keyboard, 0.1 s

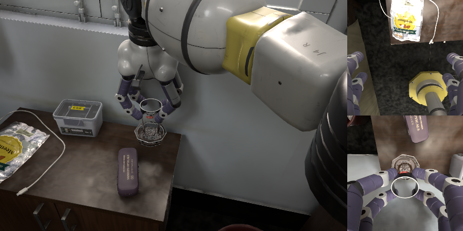R -38 451 597, 3 99 16, -99 0 16, 36, tips 30 -31 233, 29 30 234, -29 31 234, -29 -32 234. L -500 299 379, 0 100 0, 97 0 -24, 202, tips 29 117 235, 29 -117 235, -29 -117 235, -29 117 235. Camera 575, 4 62 78, 100 -7 0

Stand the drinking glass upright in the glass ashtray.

R> f3 x15
